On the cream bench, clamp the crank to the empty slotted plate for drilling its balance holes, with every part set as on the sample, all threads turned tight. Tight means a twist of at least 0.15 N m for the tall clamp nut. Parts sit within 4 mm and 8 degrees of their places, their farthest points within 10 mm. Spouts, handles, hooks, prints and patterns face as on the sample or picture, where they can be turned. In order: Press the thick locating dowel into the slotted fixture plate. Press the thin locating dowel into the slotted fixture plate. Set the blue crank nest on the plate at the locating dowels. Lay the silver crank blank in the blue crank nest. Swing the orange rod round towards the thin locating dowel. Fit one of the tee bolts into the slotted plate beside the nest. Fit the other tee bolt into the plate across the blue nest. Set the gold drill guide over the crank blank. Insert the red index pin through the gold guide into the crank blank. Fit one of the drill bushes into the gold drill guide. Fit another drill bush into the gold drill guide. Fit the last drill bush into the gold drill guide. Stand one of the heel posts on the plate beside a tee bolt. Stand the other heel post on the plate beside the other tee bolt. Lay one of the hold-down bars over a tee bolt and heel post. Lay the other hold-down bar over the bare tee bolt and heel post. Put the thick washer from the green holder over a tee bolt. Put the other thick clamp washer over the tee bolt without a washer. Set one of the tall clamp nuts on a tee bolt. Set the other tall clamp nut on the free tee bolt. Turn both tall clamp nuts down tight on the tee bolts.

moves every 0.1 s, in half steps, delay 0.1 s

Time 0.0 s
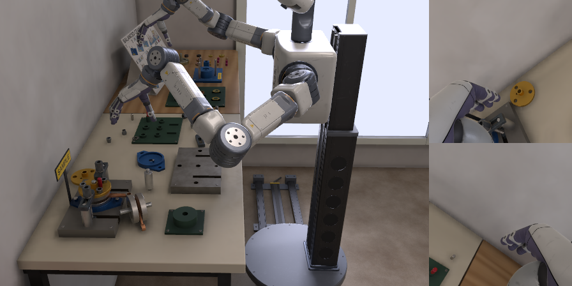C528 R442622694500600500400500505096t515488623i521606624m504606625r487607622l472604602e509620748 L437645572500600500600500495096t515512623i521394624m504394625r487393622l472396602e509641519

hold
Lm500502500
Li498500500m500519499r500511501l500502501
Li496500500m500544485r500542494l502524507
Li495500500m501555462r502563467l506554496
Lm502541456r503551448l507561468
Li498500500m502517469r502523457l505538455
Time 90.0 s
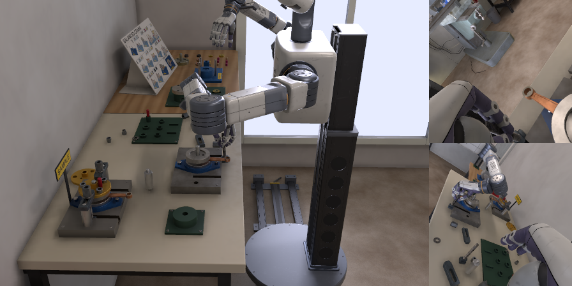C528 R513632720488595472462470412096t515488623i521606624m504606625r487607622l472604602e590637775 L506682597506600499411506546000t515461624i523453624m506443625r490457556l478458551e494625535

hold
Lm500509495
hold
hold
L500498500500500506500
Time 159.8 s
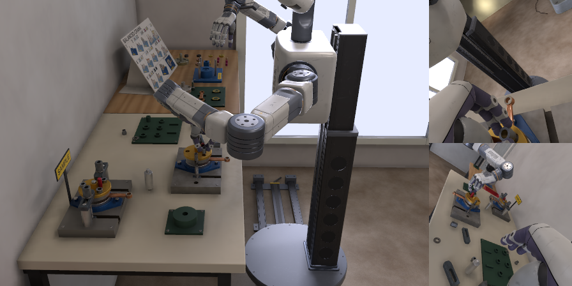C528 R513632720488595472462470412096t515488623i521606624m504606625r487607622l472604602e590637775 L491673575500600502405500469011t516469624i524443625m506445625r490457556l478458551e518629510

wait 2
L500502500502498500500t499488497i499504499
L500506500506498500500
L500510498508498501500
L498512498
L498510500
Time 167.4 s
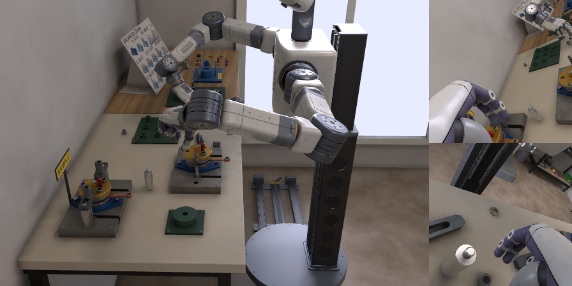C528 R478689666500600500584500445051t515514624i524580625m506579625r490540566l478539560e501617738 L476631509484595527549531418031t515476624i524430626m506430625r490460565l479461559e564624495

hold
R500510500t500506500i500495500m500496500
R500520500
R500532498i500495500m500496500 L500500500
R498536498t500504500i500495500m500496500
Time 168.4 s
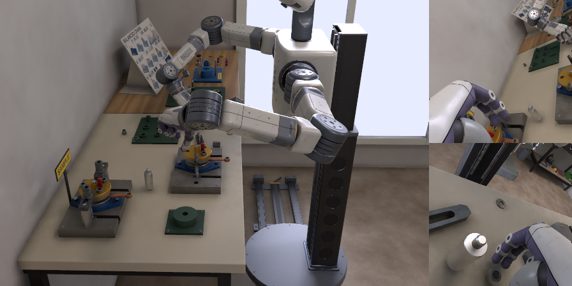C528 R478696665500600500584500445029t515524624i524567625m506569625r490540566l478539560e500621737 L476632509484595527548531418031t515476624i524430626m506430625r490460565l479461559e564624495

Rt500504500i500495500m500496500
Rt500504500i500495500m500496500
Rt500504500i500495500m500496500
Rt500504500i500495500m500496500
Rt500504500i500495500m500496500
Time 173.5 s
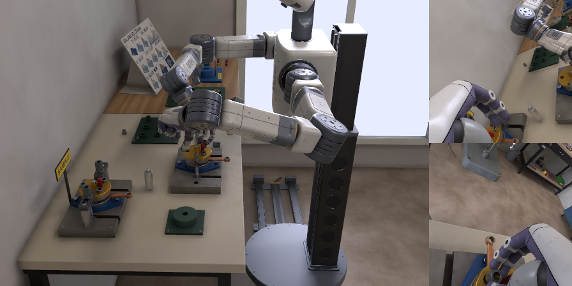C528 R491674587498600497585500448011t515531625i523558625m506557625r490543555l478542551e489623676 L476632509484595527549531418031t515476624i524430626m506430625r490460565l479461559e564624495

R500510500
R500510500
R500508500
R500506500502500500500
Rt500510497
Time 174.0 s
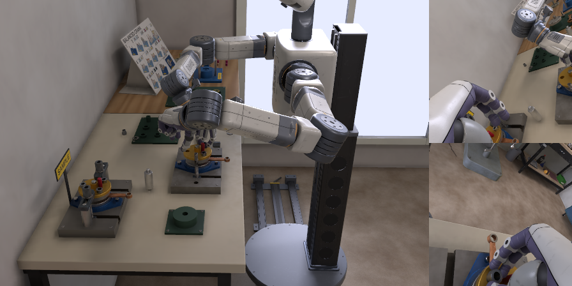C528 R491676587498600498585500448011t515531625i523558625m506557625r490543555l478542551e489624676 L476631509484595527548531418031t515476624i524430626m506430625r490460565l479461559e564623495

Rt500512496i500497499m500493496
Ri500496499
Rt500507498i500498500m499495498
Rt500502500i499499500m499498500
R500500500t500499500i499501500m500501500
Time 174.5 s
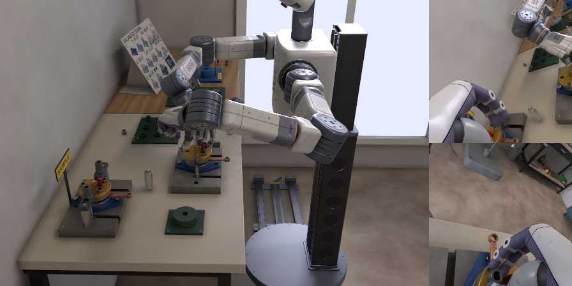C528 R491676587498600498585501448012t515531624i524559625m506557625r490543555l478542551e489624676 L476632509484595527548531418031t515476624i524430626m506430625r490460565l479461559e564624495

Rt500497500i500503500m500503500
R500498500t500495500i500506500m500505500
R500490500t500491500i500510500m500513500r500498504l500498503
R500480500500502500500t500495500i500508500m500510500r500499503l500499504
R500470502500514500500t500498500r500498507l501498505
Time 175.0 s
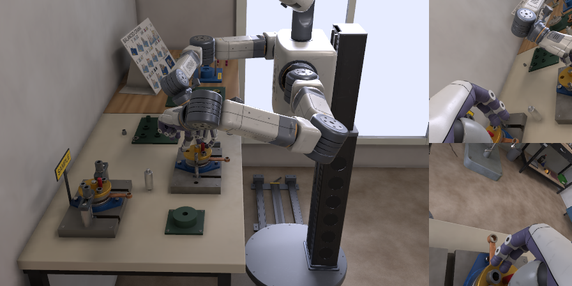C528 R491674587498600498585501447030t515523624i523568625m506569625r490541558l478541553e489623676 L476632509484595527549531418031t515476624i524430626m506430625r490460565l479461559e564624495

R502466504500528500500m500501500r500499504l500499502
R499470508500546498500t500501500l501498503e495466548
R501478510500558498500r500500502l501499503
R501488512500566498500r500500502e498474564
R501494510500566498500r500500502e500478556
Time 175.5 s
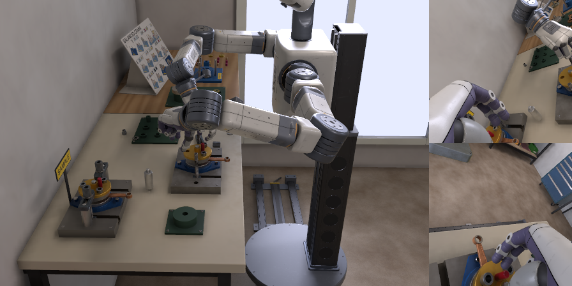C528 R491668589498600499556500417030t515524624i524569625m506570625r490540564l479539558e488616688 L476632509484595527548531418031t515476624i524430626m506430625r490460565l479461559e564624495

R501498510500564498500r500500502l500500501e505460546
R501502510500564498500r500500502l500500501e512436537
R501508510500566498500
R501514510500566498500
R501520508498556498500
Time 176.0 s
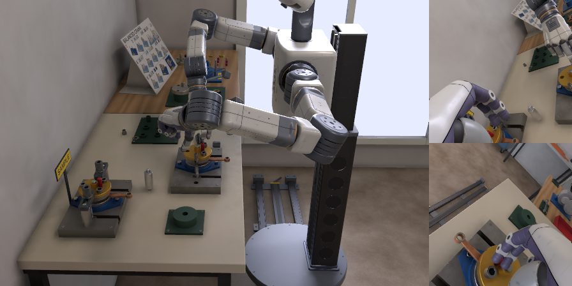C528 R491669592499600500502500400030t515524624i524569625m506570625r490540566l479539559e492600695 L476632509484595527548531418031t515476624i524430626m506430625r490460565l479461559e564624495

R502526506498546498500
R502528504500528498500
R502526502
R500526500e501498486
R498530502e499502486
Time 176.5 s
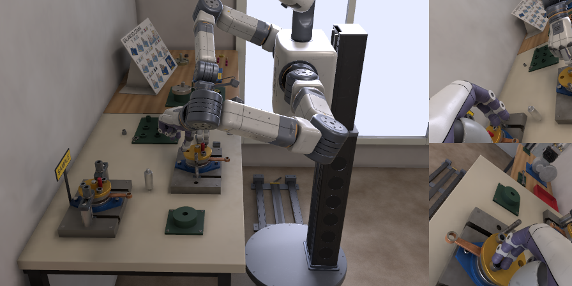C528 R492675593500600499480499402029t515524624i523568625m506568624r490540566l479539559e495591692 L476631509484595527548531418031t515476624i524430626m506430625r490460565l479461559e564624495

R498530502i500501501e497506488
R500532504504502500500i500502502m500503502e495512490
R498532504i500503502
Ri501504502m501505502
R498526506i501505502
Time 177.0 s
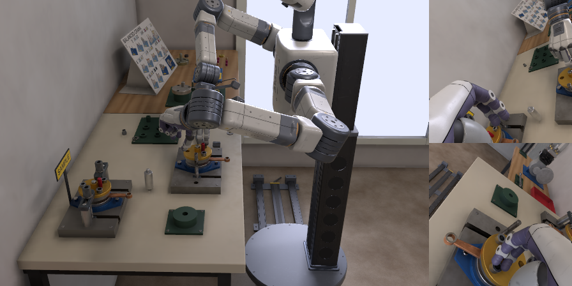C528 R492675592499600496480496402027t515524624i523566624m506567624r490540566l479539559e495591691 L477631509484595527548531418031t515476624i524430626m506430625r490460565l479461559e564623495

R498516506i501506503m501506503
R500502504i501506503m500506503
R500488502i500506502m500505502
R500482500
R500478498i500500499m500500499
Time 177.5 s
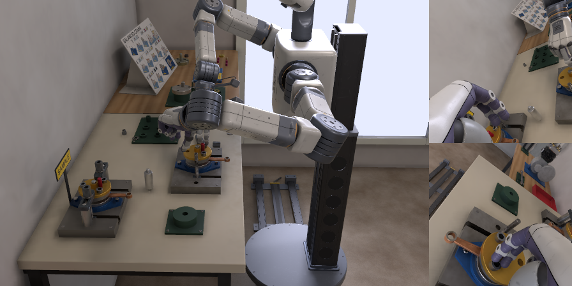C528 R492673593500600499480499402034t515524624i524573627m507573627r490540566l479539559e495590692 L476632509484595527549531418031t515476624i524430626m506430625r490460565l479461559e564624495

R500486500i500497499m500497499
Ri500497499m500497499
hold
hold
R500492500
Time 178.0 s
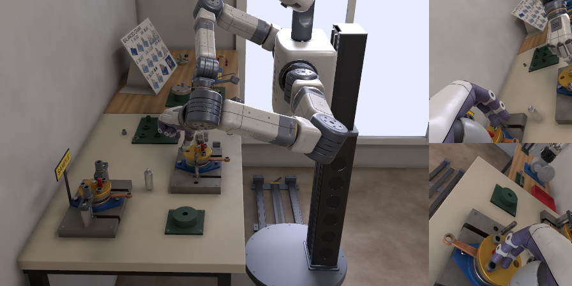C528 R491671593500600500480499402031t515524624i524570626m507570626r490540566l479539559e495590693 L476632509484595527548531418031t515476624i524430626m506430625r490460565l479461559e564623495

R502484500
R500482500e506490502
R500484500e504492502
R500490500e502496502
R500496500e500498500
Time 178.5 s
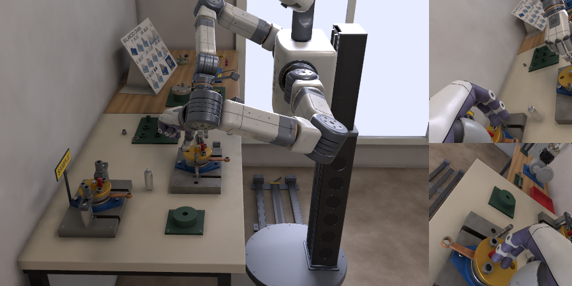C528 R492667593500600499480499402031t515524624i524570626m507570626r490540566l479539559e496588694 L476631509484595527548531418031t515476624i524430626m506430625r490460565l479461559e564623495

R500500500e500500498
Re500500498
hold
Rt500499500i500501500m500499499
Rt500492502i499510502m499491494
Rt500479501i496523501m498478478
Rt500470499i493530498m499478463
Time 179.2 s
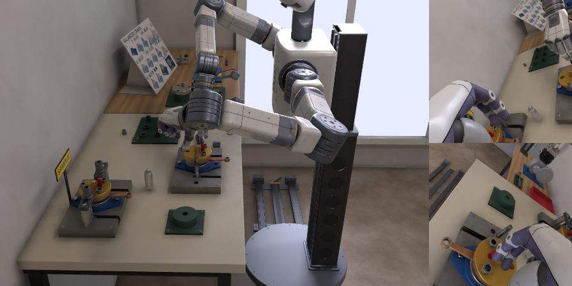C528 R492667593500600499480499402039t515515626i523581628m504559617r490540566l479539559e496588694 L476632509484595527549531418031t515476624i524430626m506430625r490460565l479461559e564623495

Rt500472497i493524496m502484460
Rm502496474
Rm500499488
Rm500500495
hold
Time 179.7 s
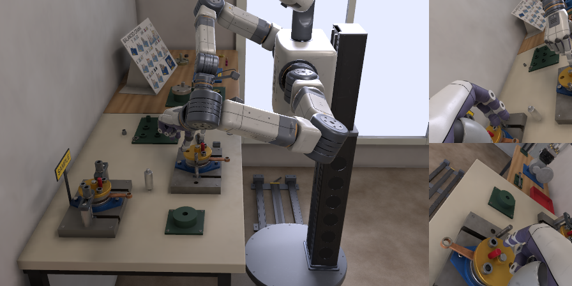C528 R492667593500600499480499402072t515488623i516605624m506544575r490540566l479539559e496588694 L476632509484595527548531418031t515476624i524430626m506430625r490460565l479461559e564623495

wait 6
R498500502t500501500i499499500
R487504509502500502500t500512502i499482502
R472508522501500508500t500516501
R447514543503500516500t500515501i500486501
R424518559505500522500t500511500i500490500e506496536
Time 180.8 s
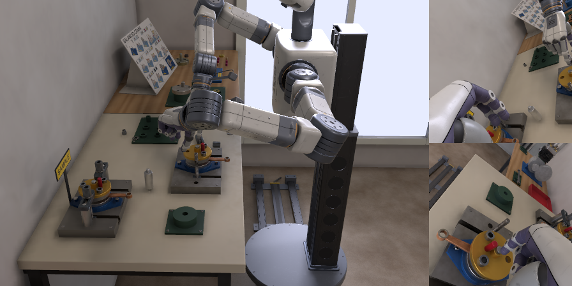C528 R486669597494600501480499402048t515503625i515588626m506544575r490540566l479539559e496588697 L476632509484595527548531418031t515476624i524430626m506430625r490460565l479461559e564623495

R411522568506500524500t500513500i500490500e501508546
R409522570506500524500t500507500i500496500m500500499e494528556
R407524574506502526500t501522497i502481497m500500497r500500498l500501498e492542562
R405526576506502528500t500502500i500498500m500499500r499500500l500500501e494548564
R407526574506502526500t500501500i500498500m500500501r500500501l500500501
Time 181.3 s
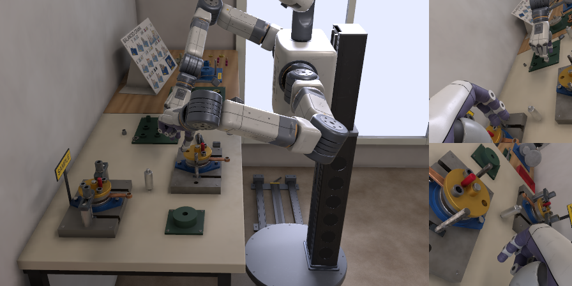C528 R461675616472596506479500402019t515523624i516570625m506543573r490540565l478539558e495596711 L476632509484595527548531418031t515476624i524430626m506430625r490460565l479461559e564624495

R409524570506500526500t500494501i499507501r500500501
R409524570506500526500
R411524570506500526500
R407526572506502526500e502528530
R407526574506502526500
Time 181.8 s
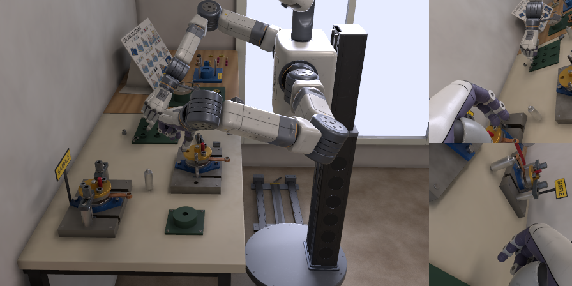C528 R437681635450586511478500402028t515517625i515577626m506544574r490540566l478539560e496603721 L476632509484595527548531418031t515476624i524430626m506430625r490460565l479461559e564624495

R407526574506500526500
R407526572506500526500
R418526563504500524500
R432528554505502520500
R456524535503502514500
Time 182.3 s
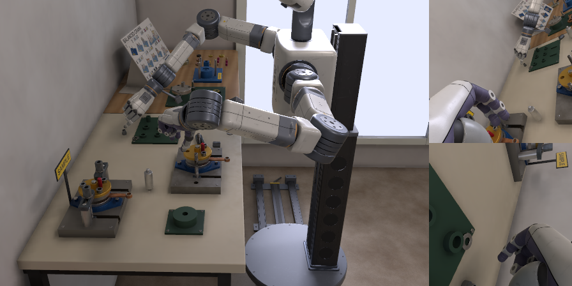C528 R414687652434573516478500403028t515517625i515577626m506544574r490540566l478539560e496615727 L476632509484595527549531418031t515476624i524430626m506430625r490460565l479461559e564624495

R479518517501500508500
R494508506
hold
hold
hold
R498510498t500506500i500494500
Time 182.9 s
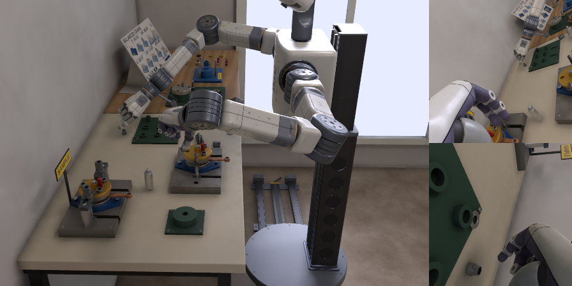C528 R411689655431571516478500403028t515517625i515577626m506544574r490540566l478539560e496619728 L476632509484595527548531418031t515476624i524430626m506430625r490460565l479461559e564624495

R498520498
R498532498t500506500i500494500
R498536500t500505500i500494500
R498528498t500504500i500494500
R500516498t500504500i500494500
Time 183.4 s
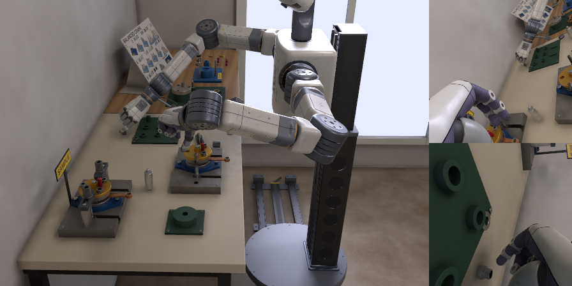C528 R411696654431571516478500403016t515525625i515568626m506544574r490540566l478539560e495625727 L476632509484595527549531418031t515476624i524430626m506430625r490460565l479461559e564624495

R500506500t500505500i500494500
Rt499505500i500494500
Rt499505500i500493500
Rt500505500i501493500
Rt500505500i501493500
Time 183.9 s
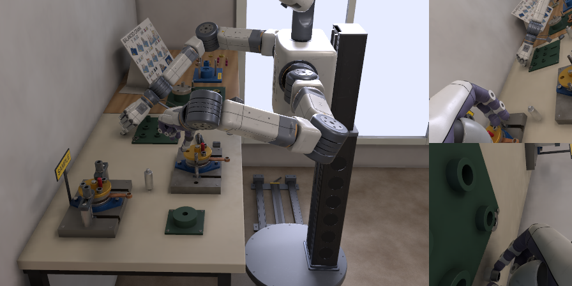C528 R411697654431571516478500403006t515531625i515560626m506544574r490540566l478539560e495626727 L476632509484595527548531418031t515476624i524430626m506430625r490460565l479461559e564624495

Rt501504499i501495498
Rt501508497i501491496m500500498r500500498l501500498
R500502500t502512496i502489495m500500497r500500497
Rm500500497r500500497l501500497
Rm500500497r500500497l501500497
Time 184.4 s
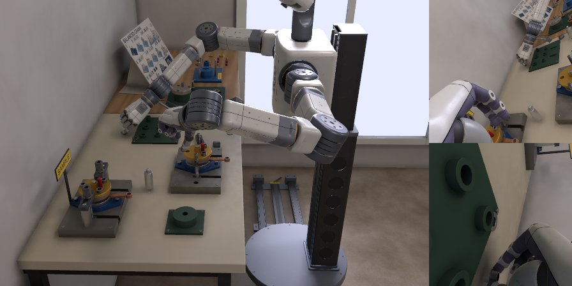C528 R411697654431571516478500403002t515533624i516557625m506544572r490540564l479539558e495626727 L476632509484595527548531418031t515476624i524430626m506430625r490460565l479461559e564624495

Rt501513496i502489496m500500497r500500497
Rt501514495i502487495m500500497r500500497l501500498
Rm500500497r500500497l500500498
Rm500500497l500500498
Rt502513496m500500497r500501497l500500498
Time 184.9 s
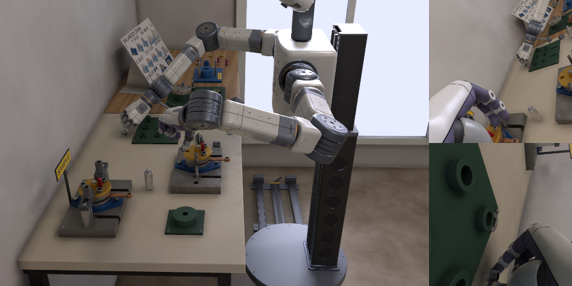C528 R411697654431571516478500403000t515539622i517551623m506544568r490540560l479539554e495626727 L476632509484595527548531418031t515476624i524430626m506430625r490460565l479461559e564624495

R500496500t501505499i501495498m500500497l500501498
R500492500t501507498i501493497m500500497
R500490500500502500500t500499502i499503503m500499509r500500508l500500507
hold
Rt500500502i500500502
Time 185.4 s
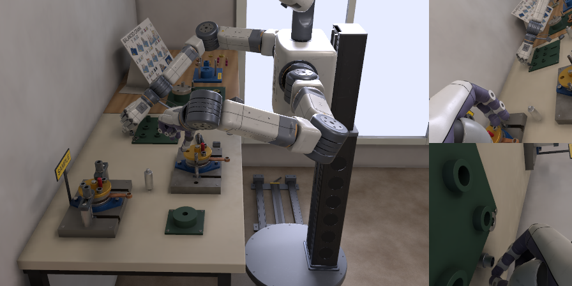C528 R411696654431571517477500403000t515539623i517552625m506543569r491540562l479539556e495625727 L476632509484595527548531418031t515476624i524430626m506430625r490460565l479461559e564624495

Rt500499501i500499500l500500502
Rt500486500i499516499
R500498500t500478500i498525500
Ri499523499
hold
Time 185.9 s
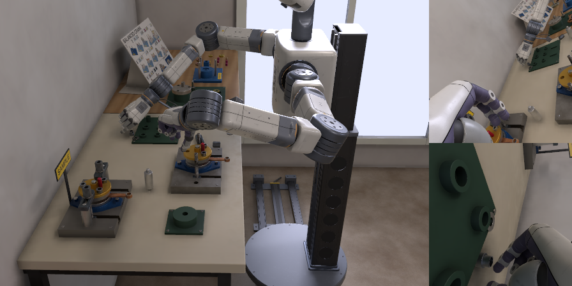C528 R411696654431571517477500403023t515520625i515573626m506543574r490541566l479539560e495625727 L476632509484595527548531418031t515476624i524430626m506430625r490460565l479461559e564624495

R500494500
R500486500
R502478500
R504472498
R514470497
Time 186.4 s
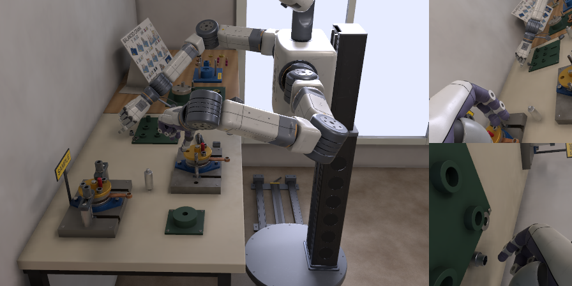C528 R411692654431571517477500403029t515516625i515577625m506543574r490541566l479539560e496621728 L476632509484595527548531418031t515476624i524430626m506430625r490460565l479461559e564624495

R526472494
R533484492
R531496490
R520506493
R510508497500498500500
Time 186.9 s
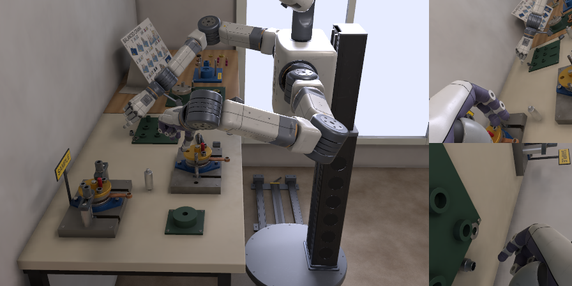C528 R418688652431571517477500403029t515516625i515577625m506543574r490541566l479539560e497621731 L476631509484595527548531418031t515476624i524430626m506430625r490460565l479461559e564624495

R502506500
hold
R500502500
hold
hold
R502510500t500507500i500495500
